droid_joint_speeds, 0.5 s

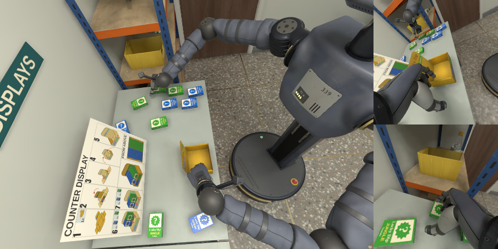R joints 71 61 -93 79 38 -81 154, 584 -562 54, 47 -18 -86, -36 -93 0, 48, tips 15 4 125, 15 90 125, 6 44 75, -10 40 66, -21 39 59. L joints 62 28 -64 84 91 -73 -42, 530 41 98, -8 0 -100, -1 100 0, 48, tips 15 -3 124, 15 -90 125, 6 -43 74, -10 -40 66, -21 -39 59. Torso joints 687. Base. Camera 590 194 829, -11 -49 -87, -91 39 -11

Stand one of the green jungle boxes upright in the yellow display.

[-0.03, 0.07, 0.01, -0.03, 0.01, 0.08, -0.05, 0.52, 0.000, 0.006, 0.000, 0.000, -0.007, 0.000, 0.000, 0.000, 0.000, 0.000, 0.000, 0.000, 0.000, 0.000, 0.000, 0.00, 0.00, 0.00, 0.00, 0.00, 0.00, 0.00, 0.50, 0.000, 0.000, 0.000, 0.000, 0.000, 0.000, 0.000, 0.000, 0.000, 0.000, 0.000, 0.000, 0.000, 0.000, 0.000, 0.000, 0.000, 0.000, 0.000]
